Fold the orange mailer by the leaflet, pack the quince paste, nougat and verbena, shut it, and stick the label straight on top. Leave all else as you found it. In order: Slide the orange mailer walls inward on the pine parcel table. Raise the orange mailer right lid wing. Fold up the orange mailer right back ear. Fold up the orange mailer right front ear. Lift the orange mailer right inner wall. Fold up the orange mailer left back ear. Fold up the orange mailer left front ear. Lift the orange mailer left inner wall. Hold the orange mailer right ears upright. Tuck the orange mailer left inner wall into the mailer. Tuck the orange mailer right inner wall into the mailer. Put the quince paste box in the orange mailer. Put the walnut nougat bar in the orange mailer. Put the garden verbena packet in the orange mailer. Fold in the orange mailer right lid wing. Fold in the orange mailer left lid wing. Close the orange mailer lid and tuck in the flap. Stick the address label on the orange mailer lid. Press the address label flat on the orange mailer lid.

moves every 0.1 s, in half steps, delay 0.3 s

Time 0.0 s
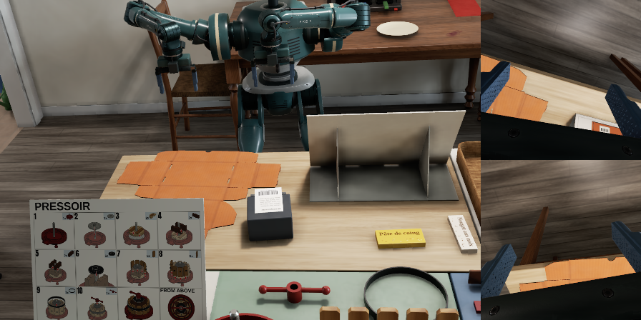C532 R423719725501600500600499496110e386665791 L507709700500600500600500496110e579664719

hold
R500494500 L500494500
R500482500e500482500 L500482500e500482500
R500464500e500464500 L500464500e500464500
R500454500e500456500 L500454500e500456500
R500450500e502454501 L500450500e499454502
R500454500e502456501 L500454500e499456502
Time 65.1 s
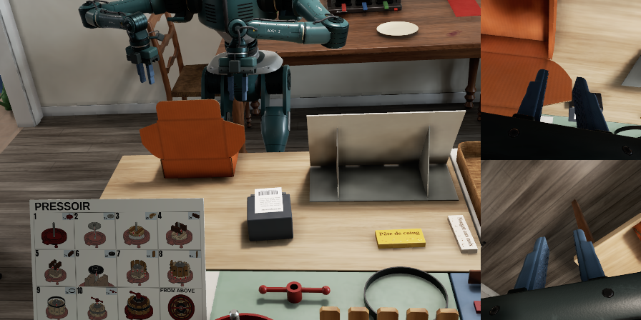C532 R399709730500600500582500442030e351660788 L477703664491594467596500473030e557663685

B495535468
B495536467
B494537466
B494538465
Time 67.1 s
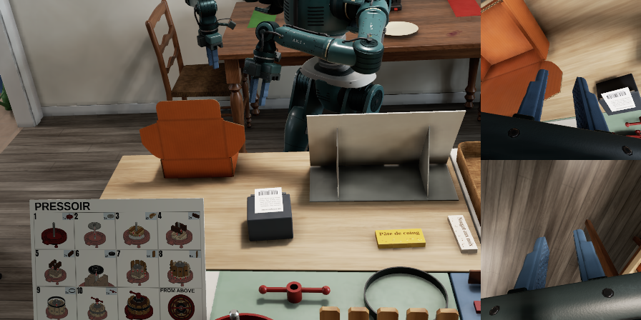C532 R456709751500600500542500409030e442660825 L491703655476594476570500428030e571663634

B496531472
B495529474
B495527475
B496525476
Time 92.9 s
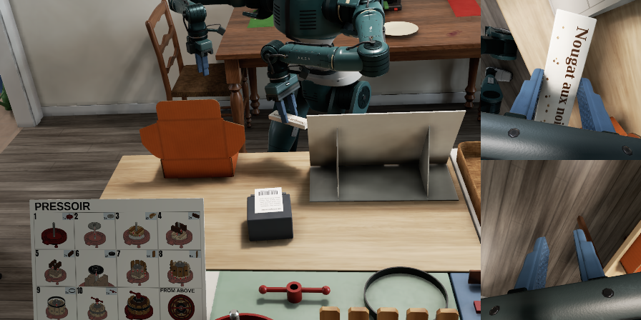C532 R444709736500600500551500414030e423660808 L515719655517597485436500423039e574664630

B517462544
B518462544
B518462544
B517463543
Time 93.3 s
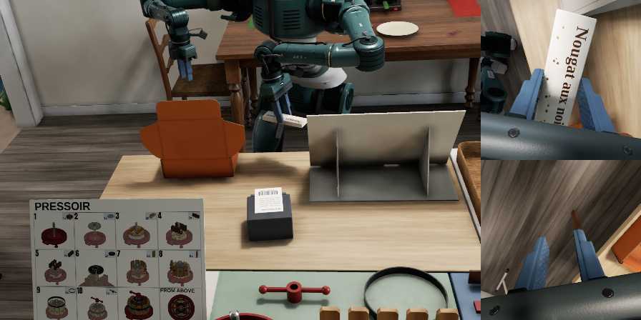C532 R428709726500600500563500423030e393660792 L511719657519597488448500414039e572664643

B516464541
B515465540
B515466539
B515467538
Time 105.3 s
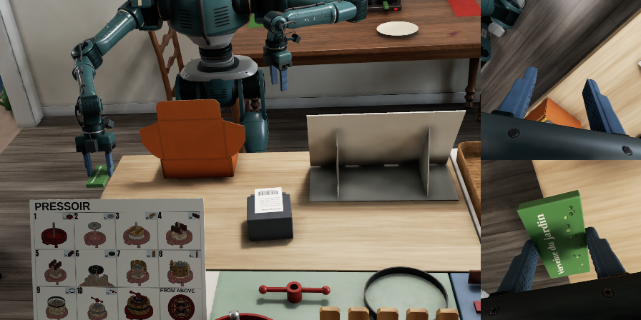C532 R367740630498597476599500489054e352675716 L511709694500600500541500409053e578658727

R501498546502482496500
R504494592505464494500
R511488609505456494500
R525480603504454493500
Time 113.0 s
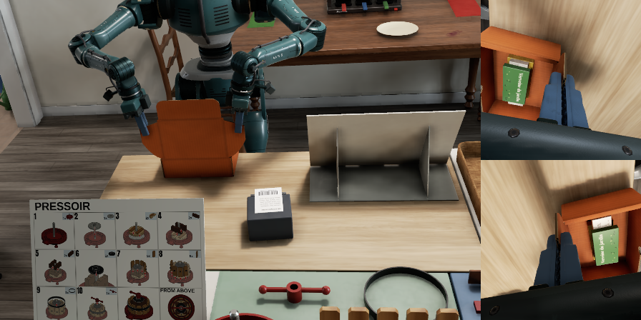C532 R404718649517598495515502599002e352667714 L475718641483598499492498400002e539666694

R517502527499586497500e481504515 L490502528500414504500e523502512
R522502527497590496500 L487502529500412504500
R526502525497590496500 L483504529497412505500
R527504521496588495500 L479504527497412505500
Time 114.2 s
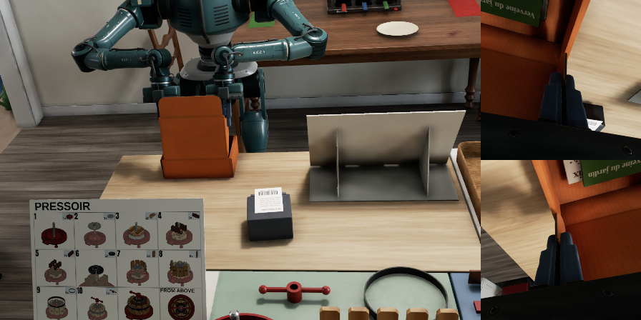C532 R417721661494592461598498481002e353675716 L466721656497592461600501495002e540674696

R500524518469502504500 L506524519469498504500
L503510506
hold
R496502500500500500500 L503504499500500500500
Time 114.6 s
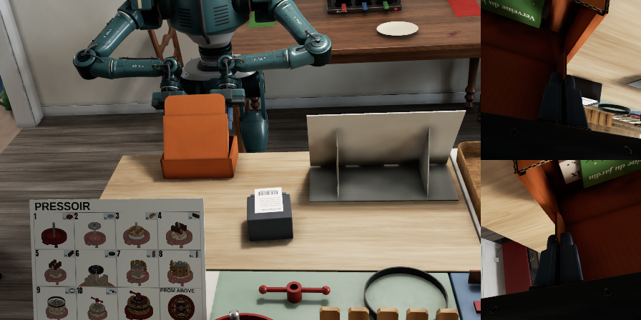C532 R418728668490570429598494480002e350684723 L466728663493570428600506496002e545682702

hold
L504502500
R496502500500502500520
hold
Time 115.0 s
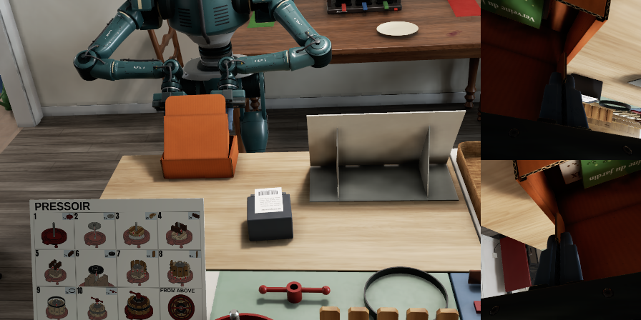C532 R418728669490568428598494481002e350685724 L466728663493568427600506496002e545684703

R500500500
hold
R501496503500500500518
R499476520
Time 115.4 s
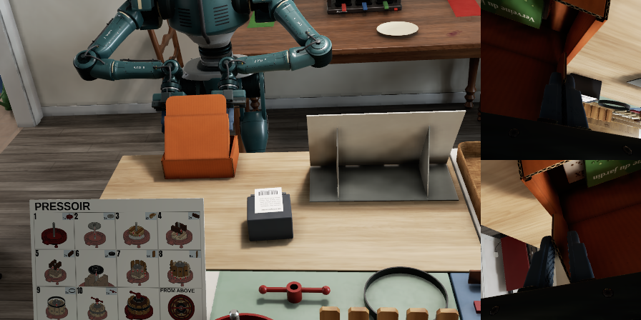C532 R418729669489568428598494480022e350685724 L466728663493568427600506497002e545684703

R496454534503500495500
R489460530516504470500e457474527
R481476519528510442500e433470555
R477484515533512432500e425470576
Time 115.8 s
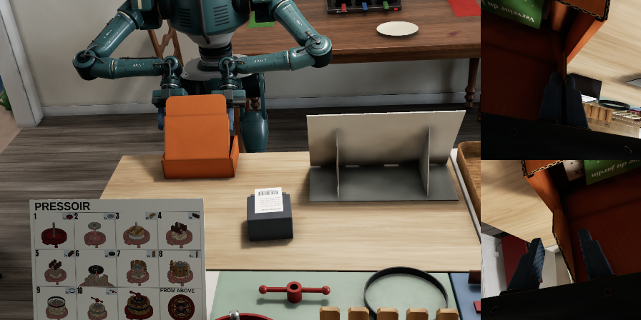C532 R418723673491569428598492480040e348684725 L466728663493568427600506496002e545684703

R477484513535512428500e429468585
R479480510533512427500e439466583
R484478510533512427500
R489472508533512427500
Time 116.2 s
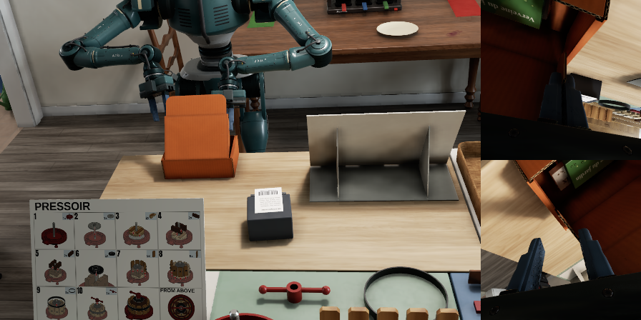C532 R413719676517580443586459468040e337679735 L466728663493568427600506496002e545684703

R495466504533512427500
R505462503535512428500
R512458499535512428500
R517458498533510427500
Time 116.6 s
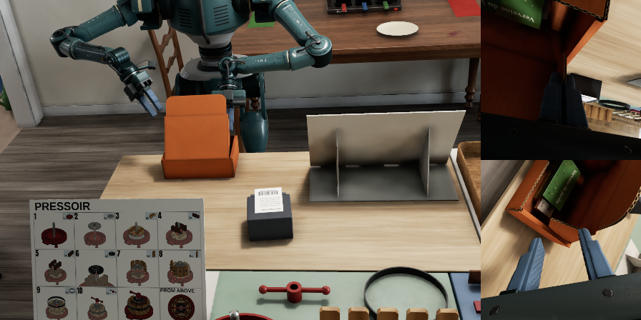C532 R410712678561569461545430444040e325672754 L466729663493568427600506496002e545684703

R522464498531510432500
R530476495524508449500
R539486491513504471500
R548500486505502487500
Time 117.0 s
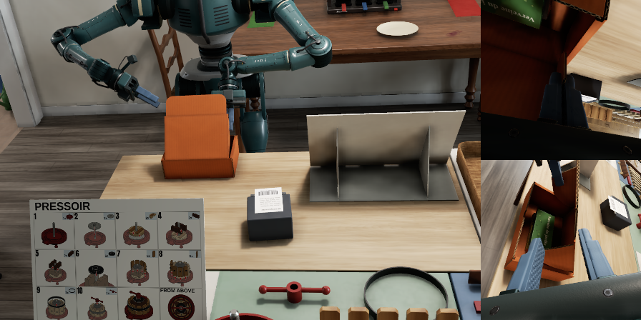C532 R413704677587538468501434425040e325676758 L466729663493568427600506496002e545684703

R551510484502500496460
R532510490
hold
hold
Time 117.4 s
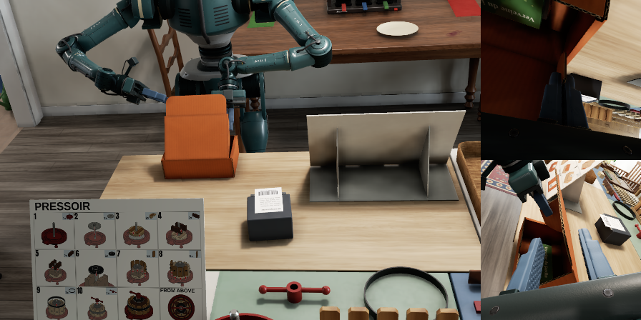C532 R421703675591527468490440421040e328682755 L466729663493568427600506496002e545684703

hold
R500500500
hold
hold
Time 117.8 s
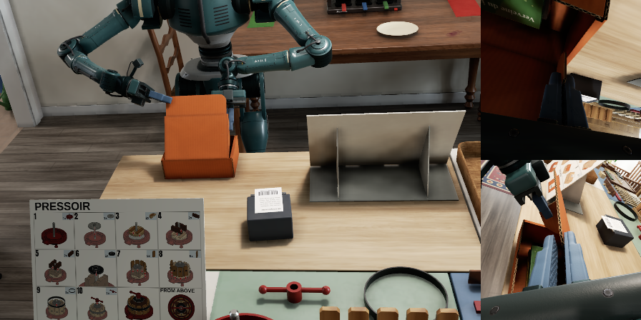C532 R424704674591527468491440421003e329683752 L466729663493568427600506496002e545684703

hold
hold
L500500500502500501520
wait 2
L498500499
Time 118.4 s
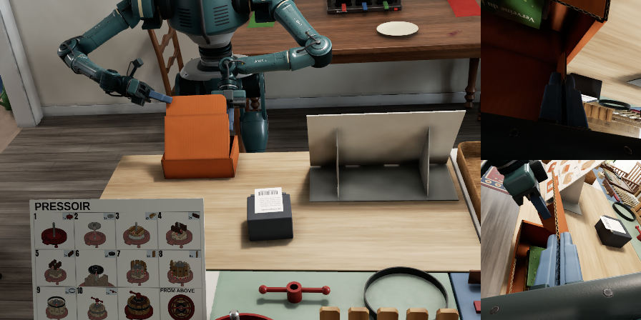C532 R424703674591527468490439421002e329683752 L467729663493568427600506496005e545684703

hold
hold
L503490508
L504470522
L520466526
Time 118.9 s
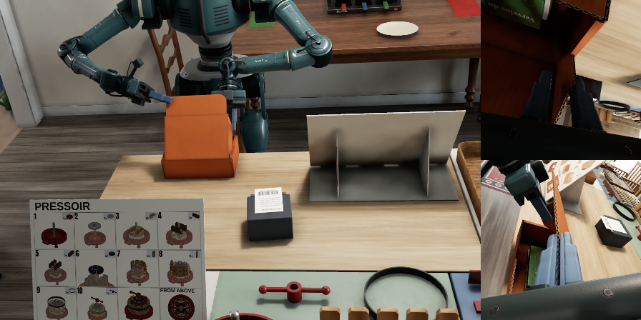C532 R424703674591527468490439421002e329683752 L466729663493568427600506496022e545684703

L544476520
L566488512e562474532
L579496509e574468545
R500506504486500502500 L562496503505516496540e573456547
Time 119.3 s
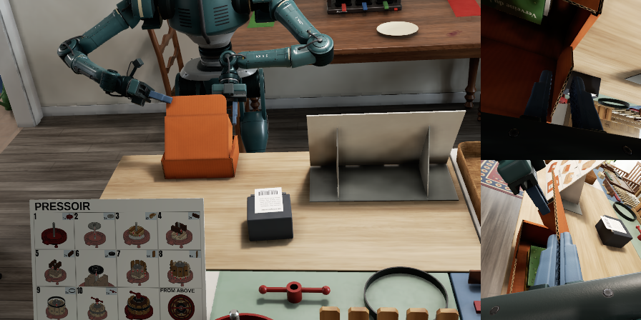C532 R424704674591527468491440421002e329683752 L470723667493568427600507496022e551682705

R502516513457500505500 L523488494511544488540
R503522515435500507500 L497480489518564482540
R502524513430500509500 L491478486519572481540
R503524508428500508500 L491478486519572481537
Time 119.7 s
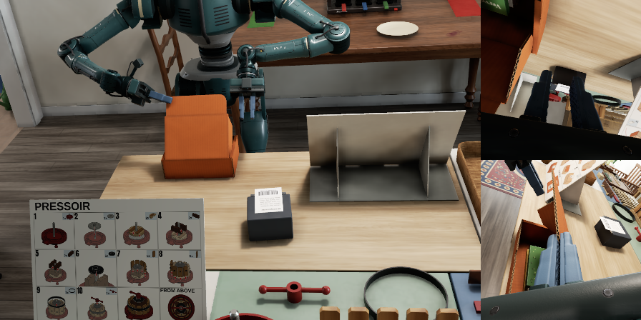C532 R424704675591526467491436424002e329684753 L483722669490570429599505491023e563675713

R503524506426500509500 L490480488519572481500
R503524504427502510500 L489478490521572482500
R500524500427502510500e564572538 L489478490521572482500
R500526496426500509500e572568526 L489478490519572481500
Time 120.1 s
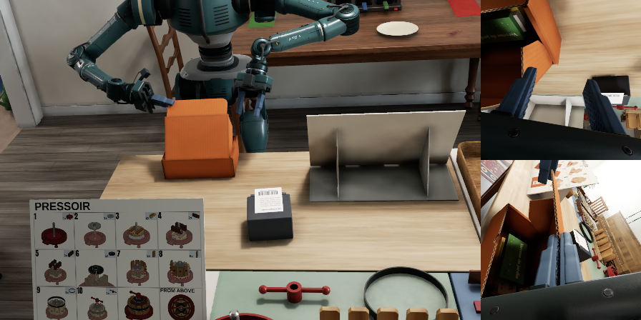C532 R424710678590510457496405470002e337701767 L482717666468582454578496438063e570661716

R500526491428500508500 L489478490519574481500
R498524490428502508500 L489478490519574481500
R498522487427502510500 L489480490519572481500
R498518490444502507500 L469486495515556485500e428484447
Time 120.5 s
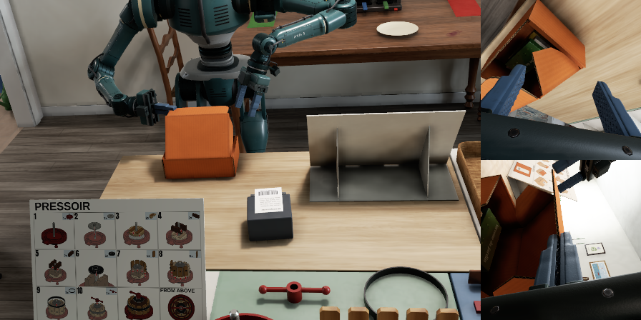C532 R425715679590494456502401517002e348713772 L480713663463591482540498409078e565656710

R500508496473502504500 L430496504508526493500
L406502512
L401504514
L411510510497500501488
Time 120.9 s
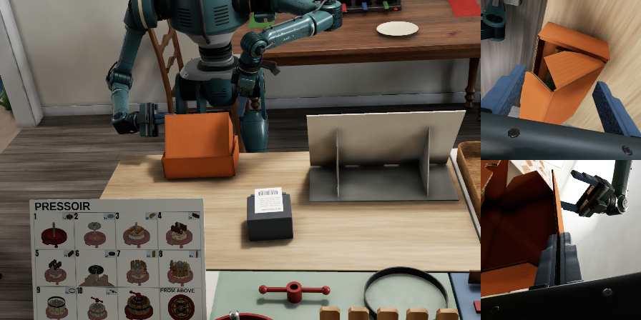C532 R424720676590478463507422563002e363723770 L474708661475596513489511401078e547653696

L427520510e447502481
L448528509
R500500500 L469534507
L483540507
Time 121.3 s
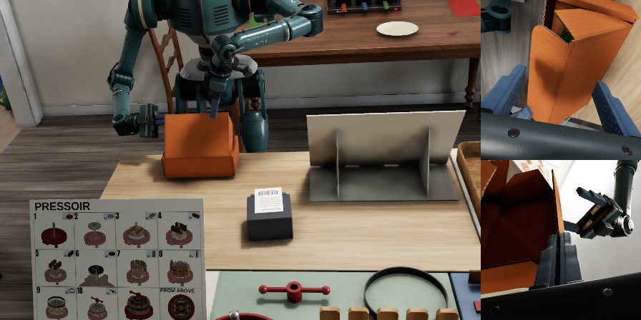C532 R424720677590478463507423563002e363722770 L453710664476596513488511401068e533654690

L487542507
R500500500497500501514 L491534504
L496516503
hold
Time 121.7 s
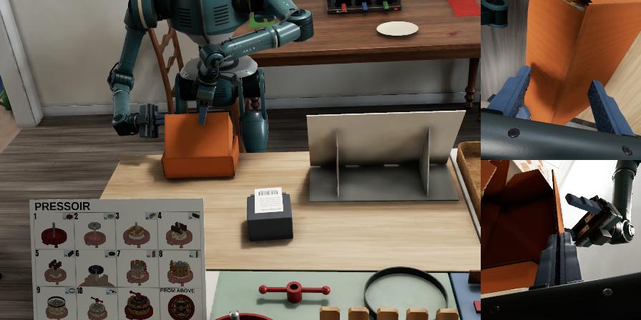C532 R424720677590478463507423563002e363722770 L447718666476596513488510401066e528658689

hold
R489502503
R470506514
R450510522e473488522
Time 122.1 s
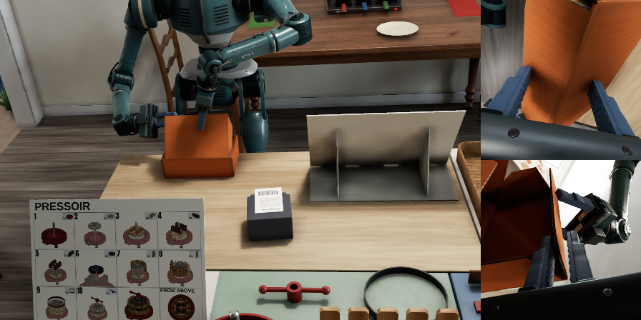C532 R424720677590478463507423564016e363722770 L446721666475596513488510401066e528659689

R442512524
R452512518
R478506509
hold
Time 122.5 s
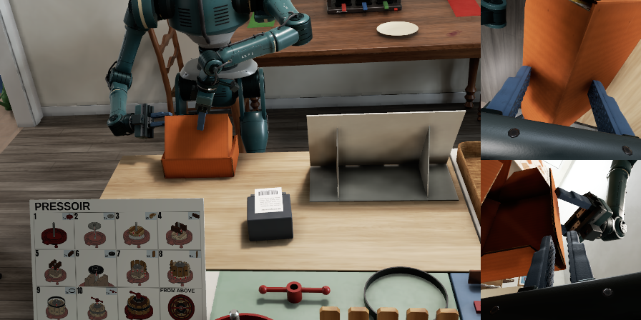C532 R416722680590478463508424564016e359720775 L446721666475596513488510401066e528659689

hold
R492494469509494530484
R482488439519488559500
R477486427521488567500
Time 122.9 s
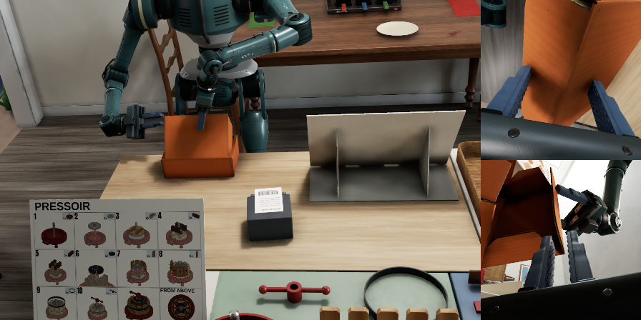C532 R412723682590478463508424564016e358720776 L446721666475596513488510401066e528659689

R479490428521488567500
R487498426520490566500
R502506422518490561500
R525520416516492556500
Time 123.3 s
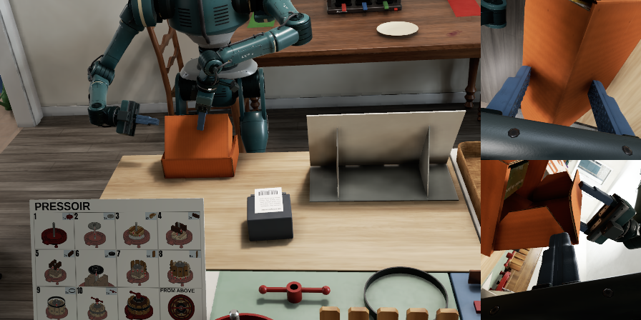C532 R409721672594513469529423557000e345709762 L446721666475596513488510401066e528659689

R546534411516492551500
R559544416515492549500
R566548424513492545500
R574554439507496531500
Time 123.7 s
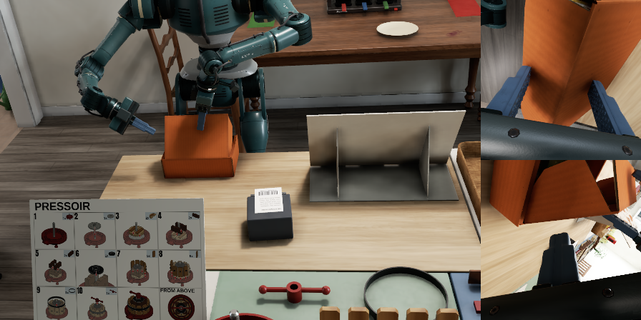C532 R410723654579558482558436551000e346696736 L446721666475596513488510401066e528659689

R583560457502498513500
R587568471
R586566482 L501504498500500500495
R558544505 L503510504491500500500
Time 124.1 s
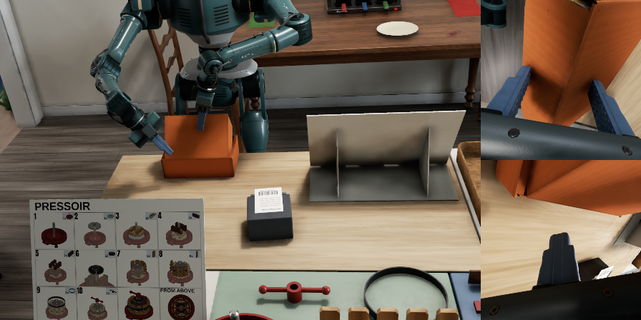C532 R427735637557582494573453549000e374687711 L446721666475596513488510401066e528659689

R526516525e482520513 L503518506481498502500
R508504531 L504520509478498502500
R507502531 L504520509478500502495
R506502519500500500500 L505524507471500503500
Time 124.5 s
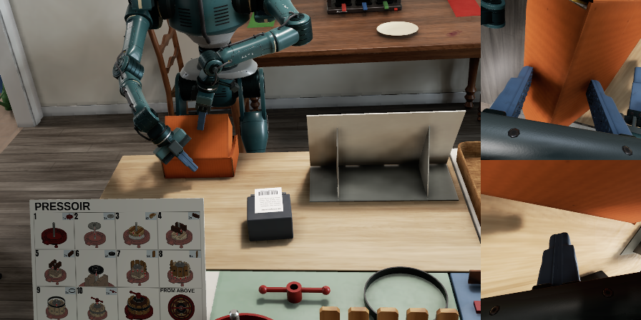C532 R441745635557582494573453549000e386688709 L446722667475596511488508401062e528659690

L505528507464500504490
L505528503458500503500
L505530503453500503500
L503528504455500504500e506524505
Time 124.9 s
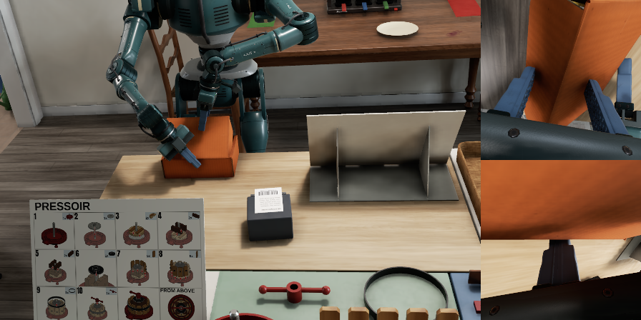C532 R442746641557582493574453549000e379692712 L446726669472595489489485402054e534660691

L503526506461500505500e502528505
L503526508471500503500
L503524511483500502515
L502518517514500498500
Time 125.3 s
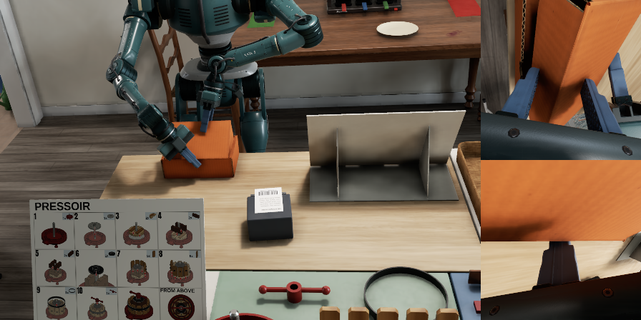C532 R442746640557582493573453549000e379692712 L447732671469586459489454412049e536664692

L503512520541498494500
L502512517546500494500
L502518517538500497500
L502524514526500498500
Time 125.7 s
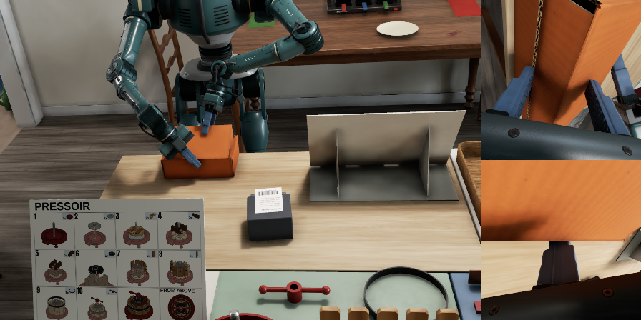C532 R442746640557582493573453549000e379692712 L447736674469586458490453412064e536666692

L500528509517500498500
L500526504510500498500
L501522503e494504499
L502514501
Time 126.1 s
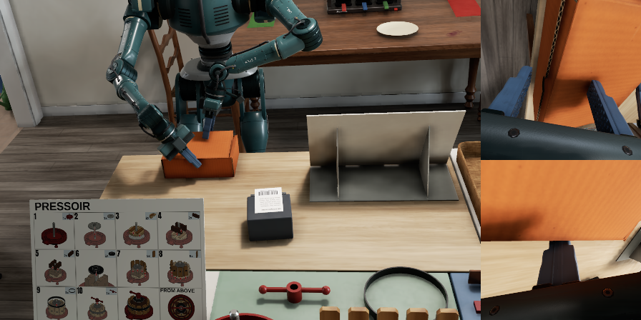C532 R442746641557582493573453549000e379692712 L447739676471594479489475404064e535665692

R496496500 L502508501
R474472498 L502488501
R449442498 L502464501
R439428500 L498444499
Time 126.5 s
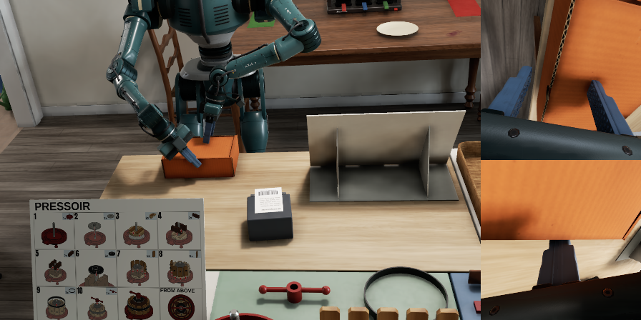C532 R442745641557582493573453549000e379692712 L447743677472594482489478403064e534666692

R441428501 L500440500
R441430501 L500442500
R444434500 L500448500
R466458500 L500468500
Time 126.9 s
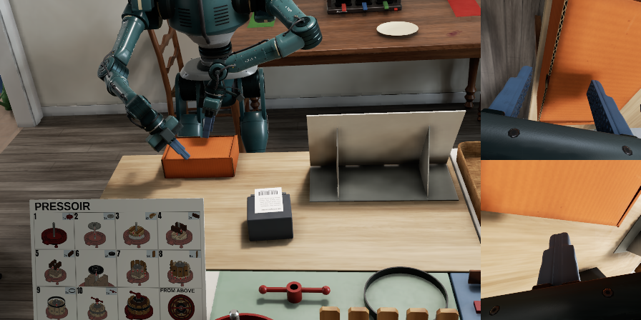C532 R432733640557582493573453549000e368687713 L447734677472594483489479403064e536661692

hold
hold
hold
R476492537500494509500 L524502458488496498475
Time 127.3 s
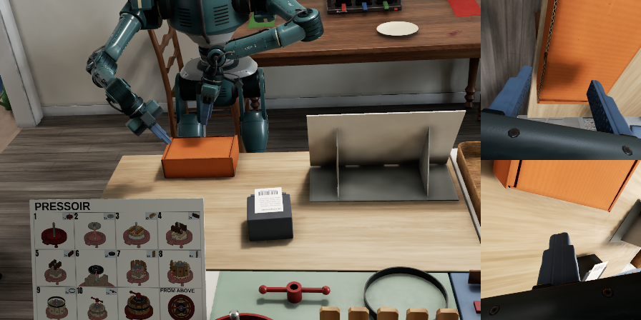C532 R422722640557582493573453549000e363684714 L448725677472595483489479403064e536657692

R454486575499486520500 L550504418478494495500e527486509
R447484590497484523500e428488544 L560504405474492493500
R447484590497484523500e432482544 L560504405474492493500
R447484590500484522500 L561506403474492493500
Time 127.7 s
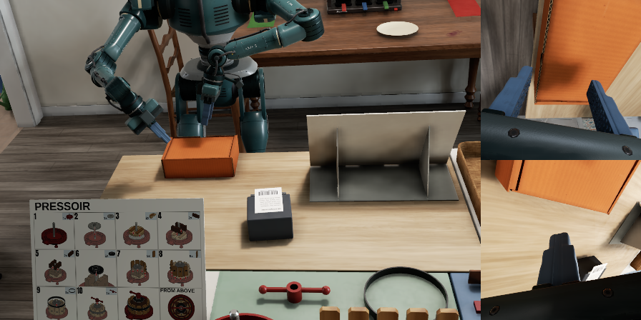C532 R419721646553585495574457552000e356684718 L451726671474594477490473404055e539656693

R449484590500484522500 L560504405474490493500
R447482590499482524500 L560504405472490492500
R447482590499482524500 L560504405472492492500
R447482590501484523500 L560504405471492494500
